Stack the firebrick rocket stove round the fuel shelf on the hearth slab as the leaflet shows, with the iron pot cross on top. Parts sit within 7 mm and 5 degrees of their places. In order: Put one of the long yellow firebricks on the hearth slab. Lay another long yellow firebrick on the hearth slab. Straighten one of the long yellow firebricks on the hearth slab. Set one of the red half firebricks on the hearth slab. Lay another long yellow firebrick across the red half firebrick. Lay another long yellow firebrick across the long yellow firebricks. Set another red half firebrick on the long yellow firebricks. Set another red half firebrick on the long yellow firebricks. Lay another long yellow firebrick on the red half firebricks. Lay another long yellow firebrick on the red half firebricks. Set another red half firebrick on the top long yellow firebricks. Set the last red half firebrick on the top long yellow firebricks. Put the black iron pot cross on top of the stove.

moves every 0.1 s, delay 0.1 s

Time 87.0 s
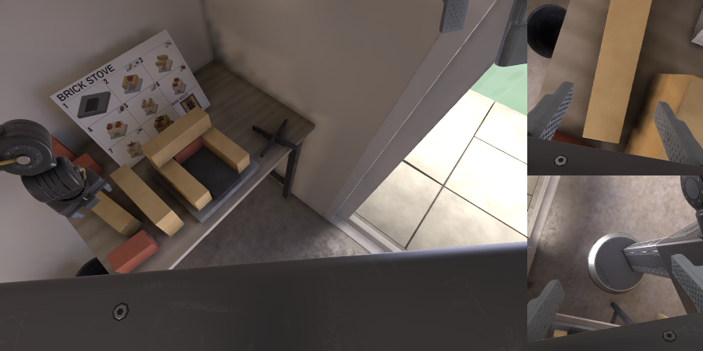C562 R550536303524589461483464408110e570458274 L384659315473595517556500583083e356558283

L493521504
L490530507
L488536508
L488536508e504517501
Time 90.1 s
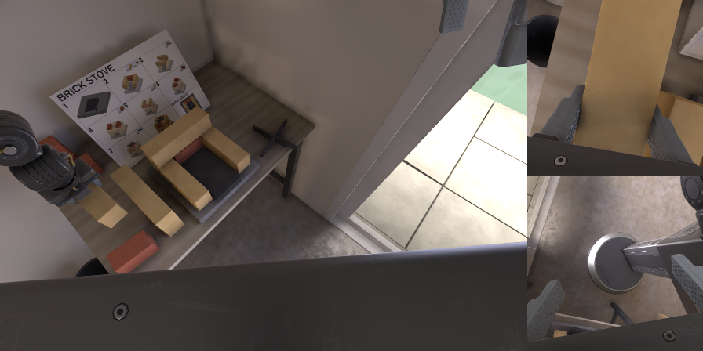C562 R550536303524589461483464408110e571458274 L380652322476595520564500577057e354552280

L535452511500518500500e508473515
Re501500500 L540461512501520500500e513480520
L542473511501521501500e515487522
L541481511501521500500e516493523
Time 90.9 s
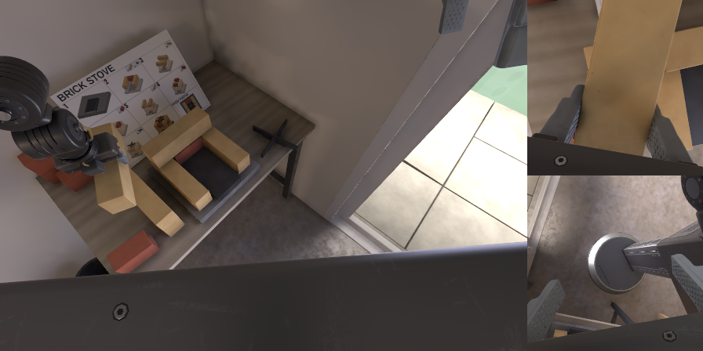C562 R550536303524589461483464408110e571458274 L409635331489595530594500533057e365544295

L540494509500520500500e518498519
L540494509501521500500e519497519
L540493509501520500500e519499518
L539493509501519499500e519496517
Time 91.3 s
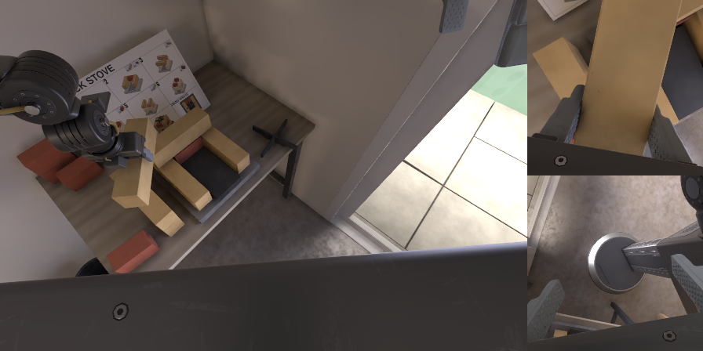C562 R550536303524589461483464408110e571458274 L424635335498595531600500504057e372545303

L539494508500520499500e519495516
L539494508500521500500
L539495508501520500500
L539496509501519500500
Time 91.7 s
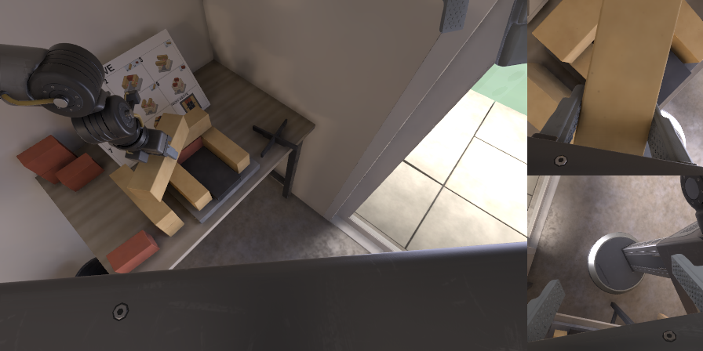C562 R550536303524589461483464408110e570458274 L438635338506595530598500479057e378544308

L539500507500519500500
L539503507500520500500
L538509507501520500500
L536516507501519499500
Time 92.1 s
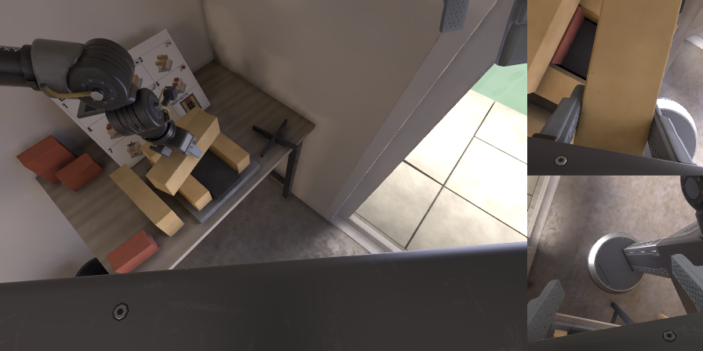C562 R550536303524589461483464408110e570458273 L453637342514595527588500453057e387547314

L529523506501514499500e519518509
L519526503500509500500
L509521500500505500500
L503512499
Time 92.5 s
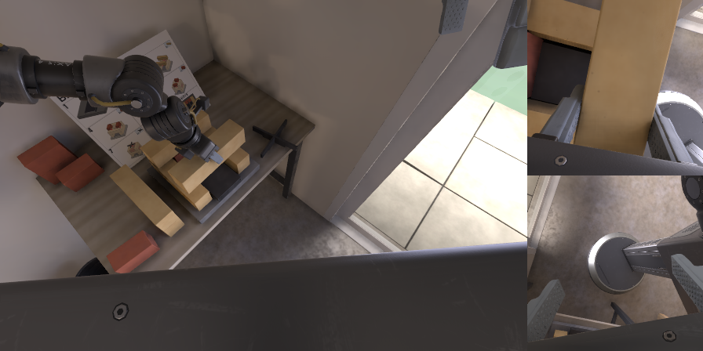C562 R550536303524589461483464408110e571458274 L466650345521595523575500434057e397558318

L499502499
L499497497
hold
hold
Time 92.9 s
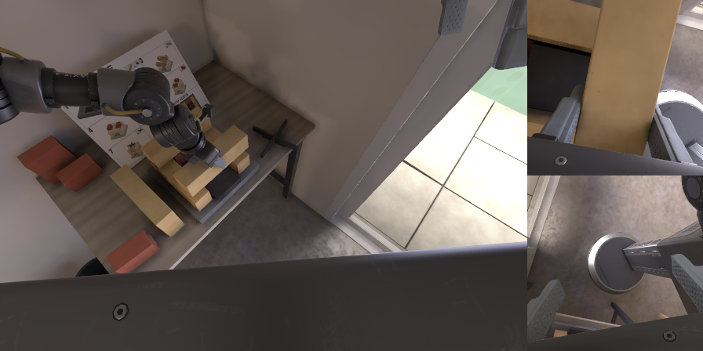C562 R550536303524589461483464408110e571458274 L466653345521595523575500434057e397560318

hold
hold
hold
hold
L500493498
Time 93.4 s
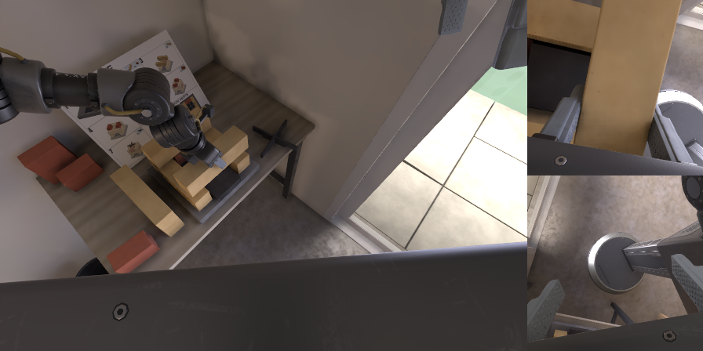C562 R550536303524589461483464408110e571458274 L466653345521595523575500434057e397560318

hold
L500494498
hold
hold
L500499498
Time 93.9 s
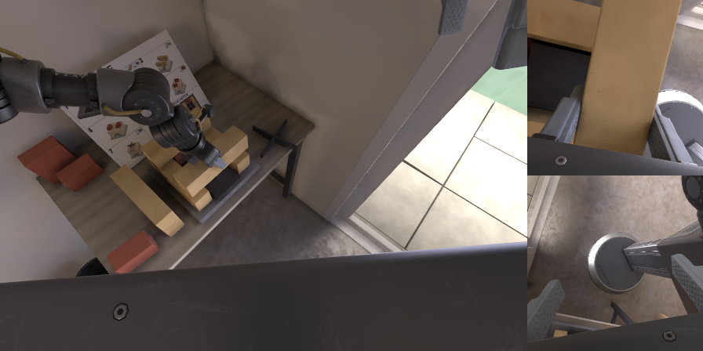C562 R550536303524589461483464408110e571458274 L466653345521595523575500434057e397560318

L500505498
L500513498
L500516499501500500500
L499515498
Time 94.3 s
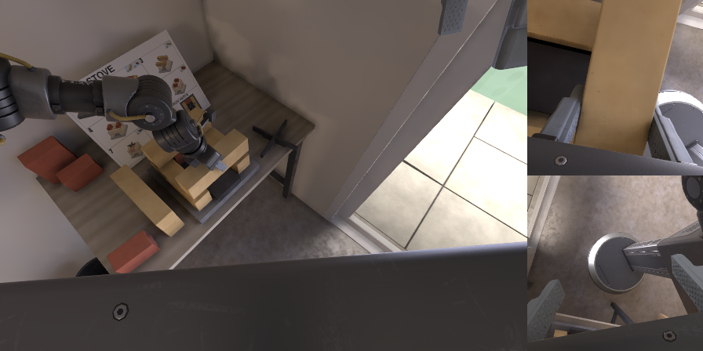C562 R550536303524589461483464408110e571458274 L466659345521595524575500434057e397565317

L500511498
L500505498
L501506499500500500517
hold
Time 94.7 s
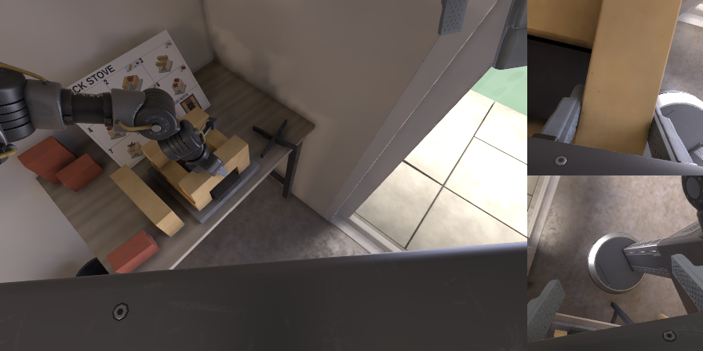C562 R550536303524589461483464408110e571458274 L466664345521595524575500434057e398568317

hold
hold
L499501499
L499495499
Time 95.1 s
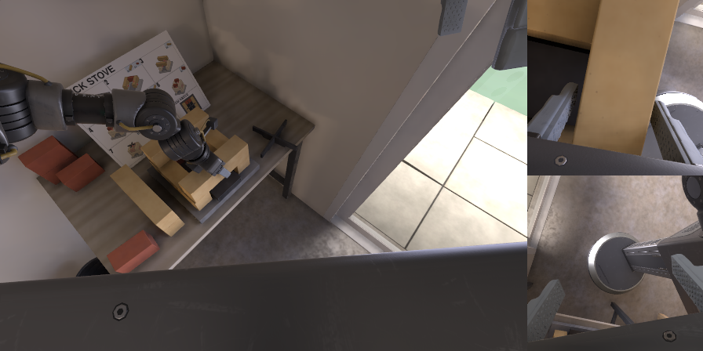C562 R550536303523589461483464408110e571459275 L466664345521595524575500434074e398568317

L499487499
L496475498
L489468497500501500509
L476469493499502500500e475473492
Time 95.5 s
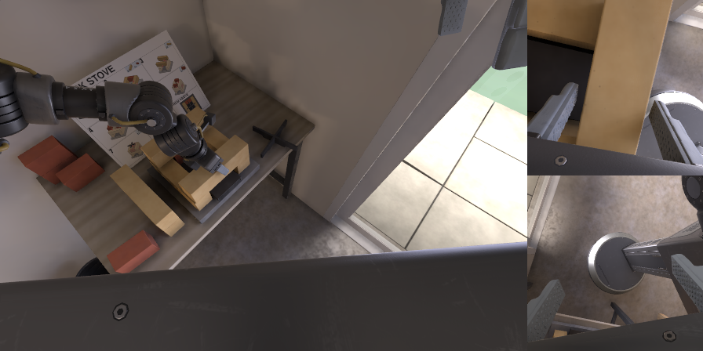C562 R550536303523589461483464408110e571459275 L464655345521595524575500434074e394563317

L463476487499503501500e465475485
L454486479499503501500
L451493472499503501500
L452498466499503501500
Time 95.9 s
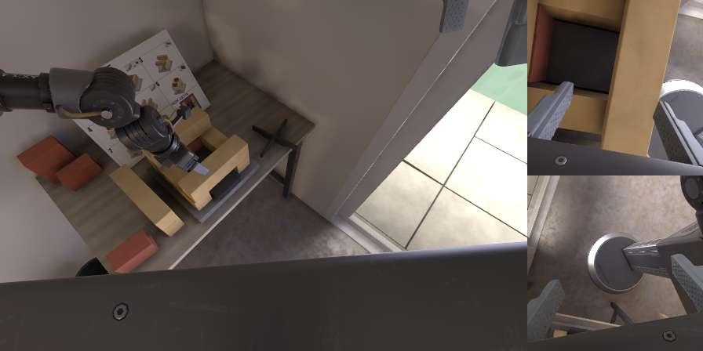C562 R550536303523589461483464408110e570458274 L448648337521595522572500431083e379555309

L455500463499503501500
L458500459
L460500457499502500500
L463501455499503500500e464498453
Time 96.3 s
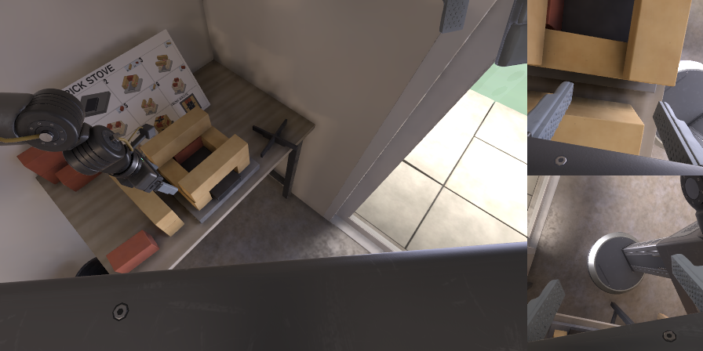C562 R550536303523589461483464408110e570458274 L432648324521595521570501429083e366555296

L465502454499503501500
L467504453499502501500
L468507452499502501500
L470512452
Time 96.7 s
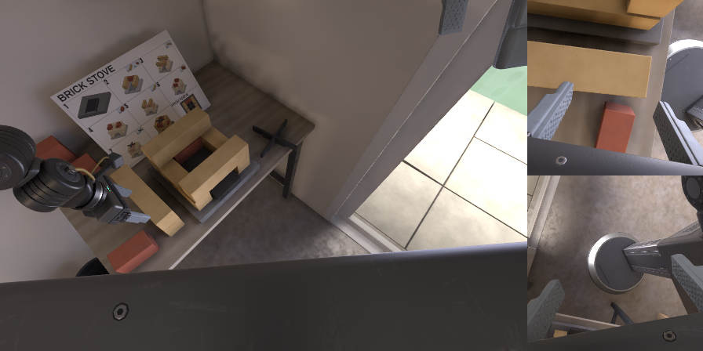C562 R550536303524589461483464408110e571458275 L419649305521596519567500426083e352555277

L473517454
L478524462499501500500
L485528474
L492525487500501500500
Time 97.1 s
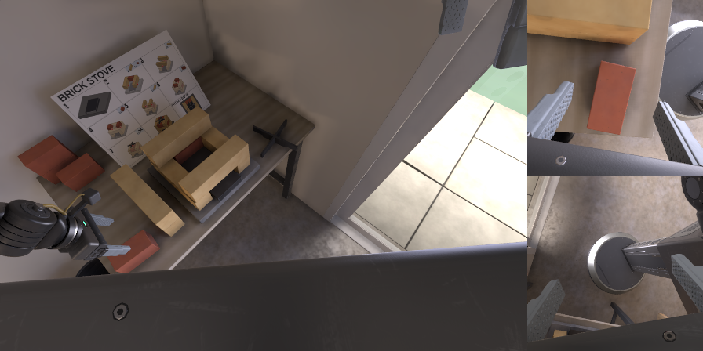C562 R550536303524589461483465408110e571458275 L409657289521596518566500425083e344558255

L497518496
L500509500
hold
hold
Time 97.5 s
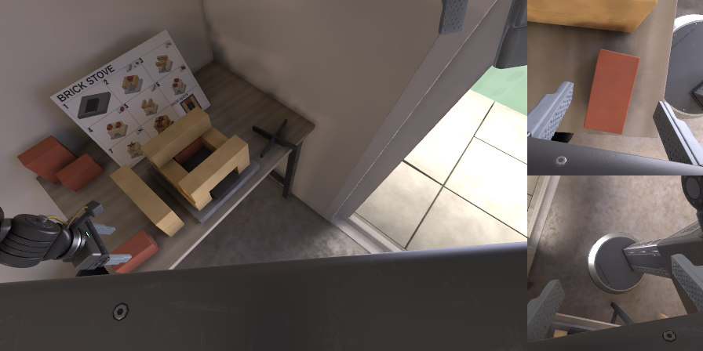C562 R550536303524589461483464408110e571458274 L407664286521596519566500425083e344561252

hold
hold
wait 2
L501500501
hold
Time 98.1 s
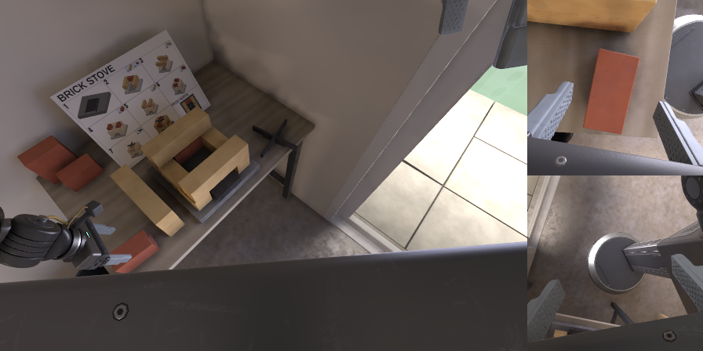C562 R550536303524589461483464408110e571458275 L407663286521596519566500425083e344561252

hold
hold
L500506500
L500514500
L500525500e505511513
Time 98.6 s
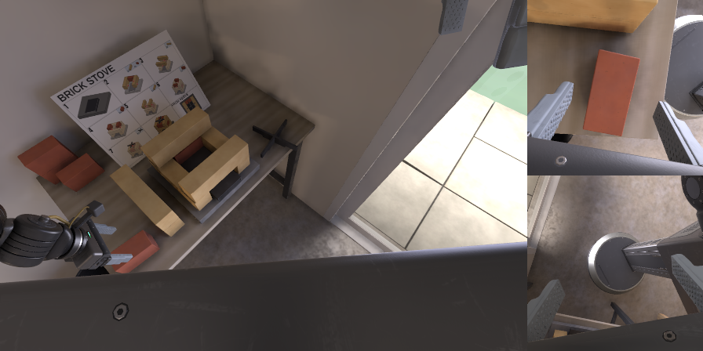C562 R550536303524589461483465408110e571458275 L408666287521596519566500425083e344563254

L500534500e507516516
L499537501e508521513
L500534500e508524506
L500528500e506521502
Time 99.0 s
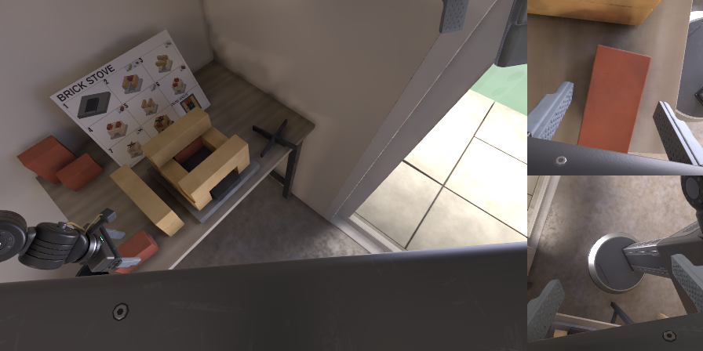C562 R550536303523589461483464408110e571458274 L408680287521596518566500425083e347570258

L500522500
L500515500
L500509500500500500460
L500505500500500500460
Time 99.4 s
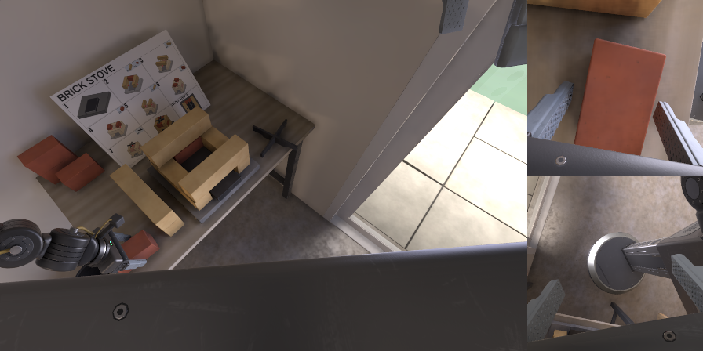C562 R550536303524589461483464408110e571458274 L408686287521596518566500425083e349575260

L500502500500500500460
L500501500500500500460
L500500500500500500460
L500500500500500500490
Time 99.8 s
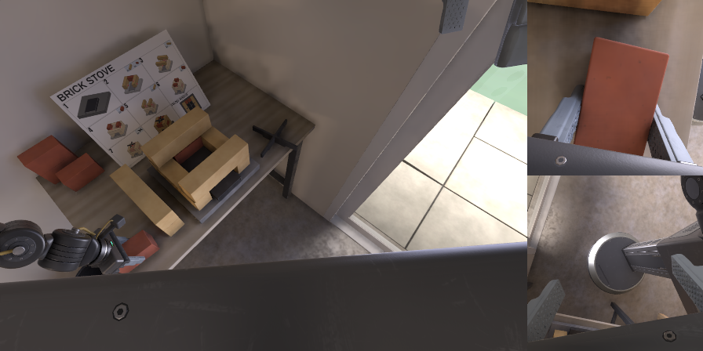C562 R550536303524589461483464408110e571458274 L407687287521596518566500425057e349575260

L500500500500500500490
L500500500500500500490
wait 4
L501495500
L501488500
L501474500
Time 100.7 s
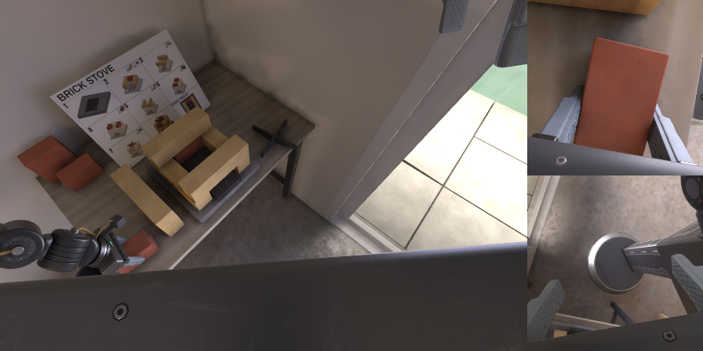C562 R550536303524589461483464408110e571458274 L408686287521596518566500425057e349574259

L500461500
L501448502
L502441505500499500500
L504441511500497500500
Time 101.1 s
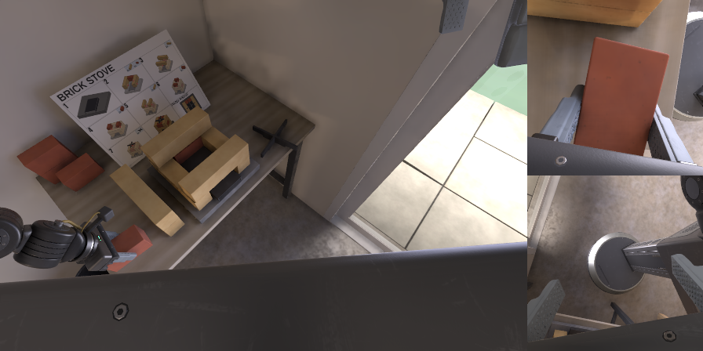C562 R550536303524589461483464408110e571458274 L408671287521596518566500425057e346567255

L506445520500495500500e499476507
L509451531501492500500e504479522
L513458539501490500500
L515467546500488500500
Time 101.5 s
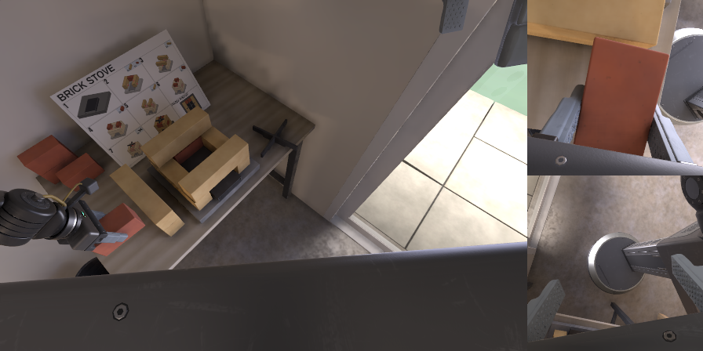C562 R550535303524589461483464408110e570458274 L411649298519596520573500432057e346556261

L517474552500486500500
L518483556500484501500
L520489556501483501500
L521494554501482500500e530493550
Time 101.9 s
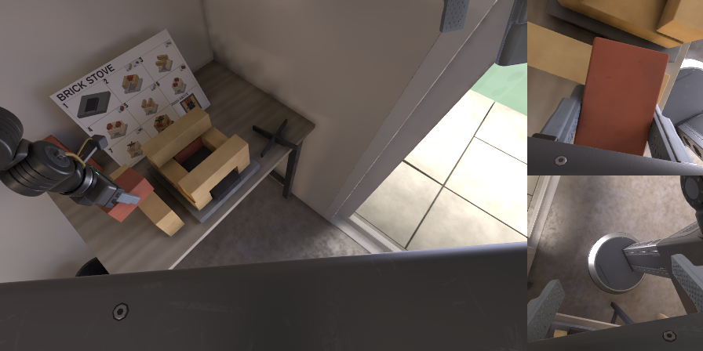C562 R550535303524589461483465408110e570458274 L416643316515596523584500446057e352553276

L521495554501482500500e534494547
L522496552500481500500e535495545
Re499500499 L523496551501481500500e538498542
L522496548501481500500e539497537
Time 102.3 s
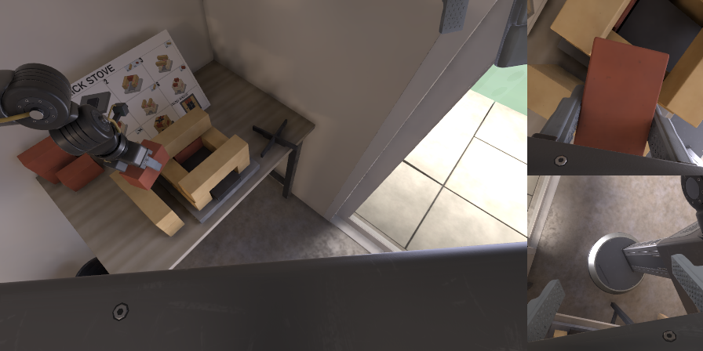C562 R550536303524589461483464408110e571458274 L425642337508596526595500470057e365552296

L523496546501480500500
L522496542501480500500
L523496538501480500500
L522497534500480500500
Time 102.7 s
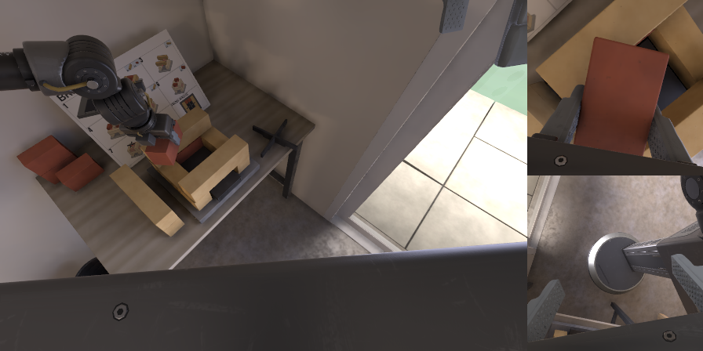C562 R550536303524589461483464408110e570458274 L434642357500596527600500500057e384552312

L523497531500480500500
L523496528501480500500
L523496524501481501500
L523496521501481500500
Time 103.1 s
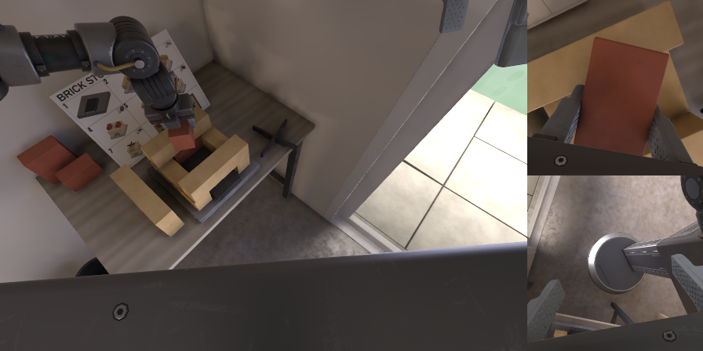C562 R550536303524589461483464408110e570458274 L443642369492596526596500527057e401553321

L523497518500480500500
L523497514500480500500e542498512
L523497510501480500500e543492511
L522496506501481501500e541489508
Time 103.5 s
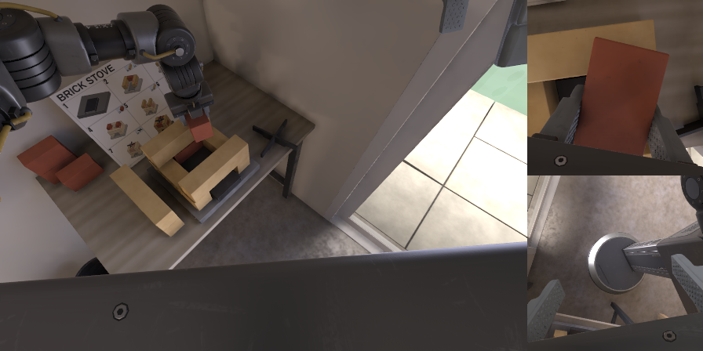C562 R550536303524589461483464408110e571458274 L452643375486596523585500553057e418553326

L522496504501482501500e540492506
L520497501500483500500e535496504
L516498499500486500500e527498502
L511499498500491500500e519497501
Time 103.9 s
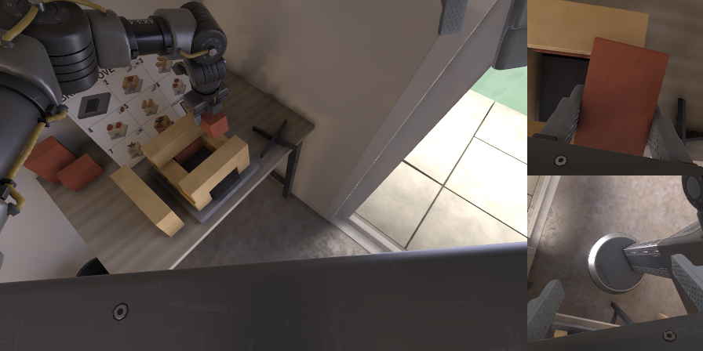C562 R550536303524589461483464408110e571458274 L459643376481596519572500570057e429552327

L507500498501495500500e512496501
hold
L501498498500499500500
hold
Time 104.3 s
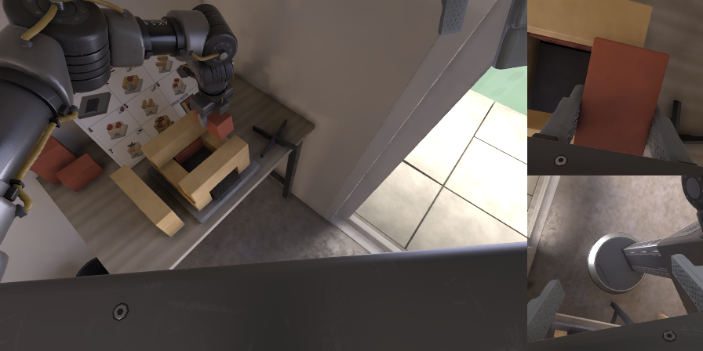C562 R550536303524589461483464408110e571458274 L462644376479596518567500575057e435551328

hold
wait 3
L500496498
hold
hold
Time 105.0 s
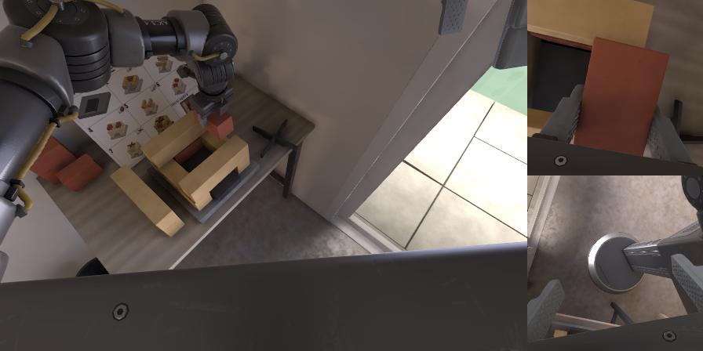C562 R550536303524589461483464408110e571458274 L462644376479596518567500575057e435551328

hold
L500503499
L500510499
L501521498
L501528499
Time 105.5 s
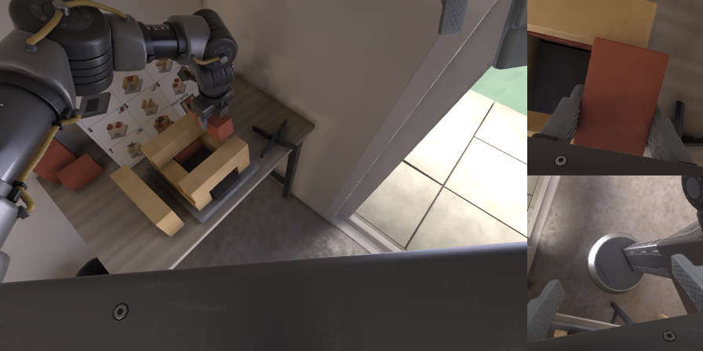C562 R550536303524589461483464408110e571458274 L461648376479596518566500575057e435555327

L501531499
L500526499
L500520499
L501515499
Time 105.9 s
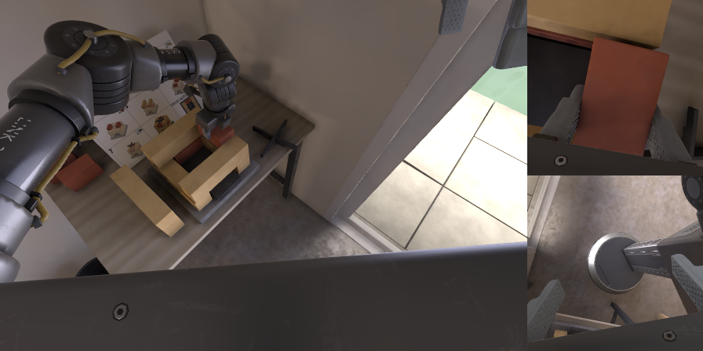C562 R550536303524589461483464408110e571458274 L461660375479596518567500575057e438562326

L501509499
L501507499501500500517
L500503499
L500500499500500500500
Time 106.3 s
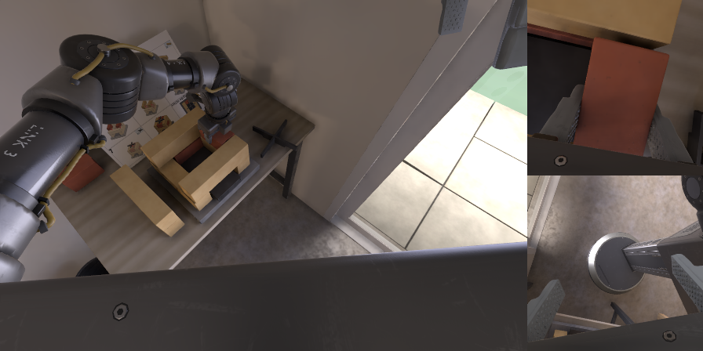C562 R550536303524589461483464408110e571458274 L462664376479596519566500575057e439566326

hold
hold
hold
L500499499
L500493499
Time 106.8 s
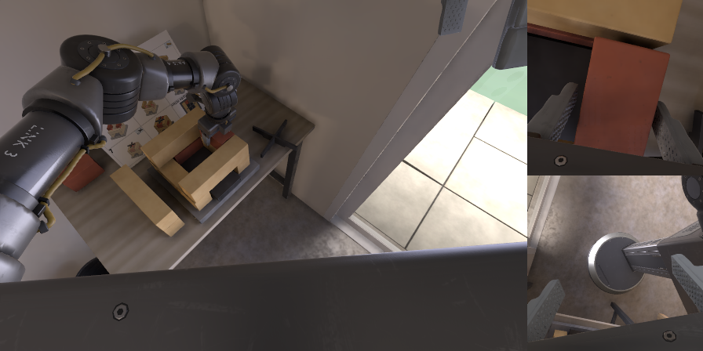C562 R550536303524589461483464408110e571458274 L462664376479596518567500575074e439566326

L499485500
L495472499500502500500
L488462498500504500519
L475458496500509500500
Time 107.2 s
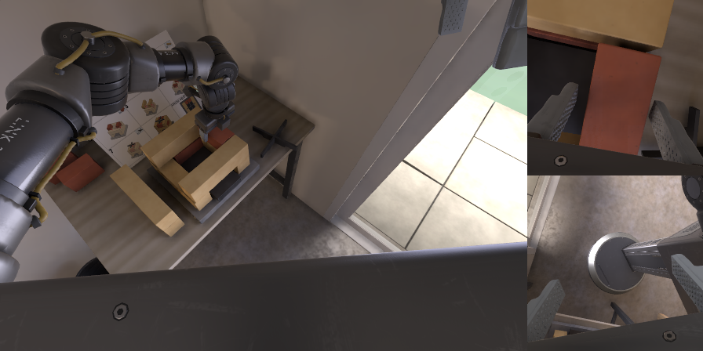C562 R550536303523589461483464408110e571458274 L460657375480596519568500573074e437562327

L463461493500514501500
L453467491501518501500e440466491
L449472490501519500500e439467487
L447476489500520500500e437473481
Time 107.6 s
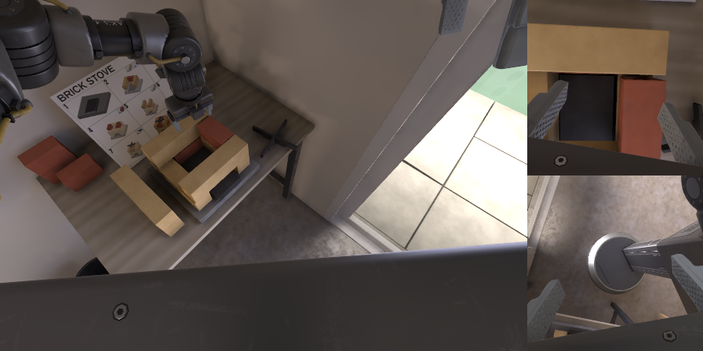C562 R550536303523589461483464408110e571458274 L446642373483596524581500559093e417548326

L448477489500520501500
L448478490501520501500
L448478490501520500500
L447478490501521500500
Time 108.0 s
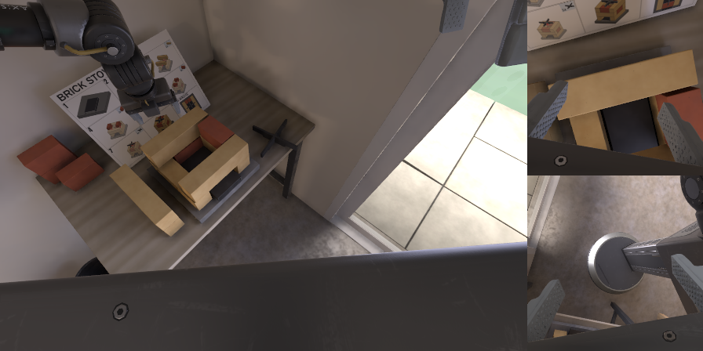C562 R550536303523589461483464408110e570458274 L422631368491595530595500531093e387537314

L447479489501521500500
L447479489501520500500e454486459
L448478489501520500500
L448477490501520500500
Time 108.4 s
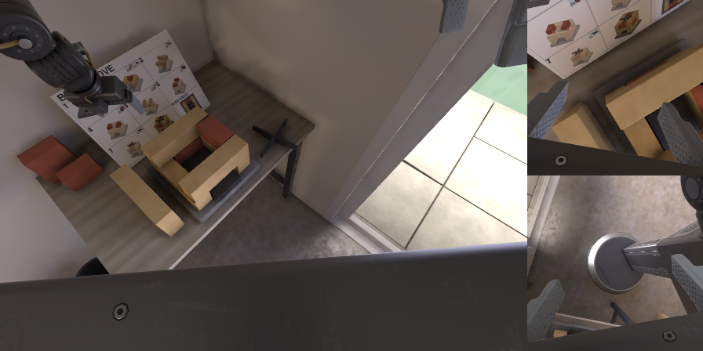C562 R550536303524589461483464408110e571458274 L404624364498595532600500506093e372533301

L449478489501520500500
L448479489501520500500
L448479489501521500500
L448479489501521500500e481501468
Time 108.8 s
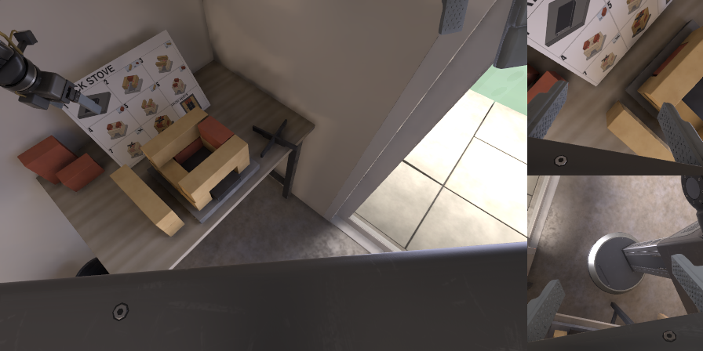C562 R550536303524589461483464408110e571458274 L383615360508594533598500478093e358531284

L448478489501521500500e486500474
L449478489501520500500e491499482
L449478489501520500500e495498489
L455481490501518500500e499498497
